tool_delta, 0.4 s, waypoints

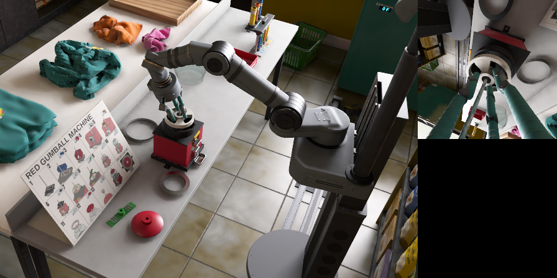R -28 1145 1368, 29 93 22, -75 37 -54, 39. Base. Camera 1362, 5 68 73, 100 -8 0

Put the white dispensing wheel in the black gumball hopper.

R500502505499500500497 B500500500
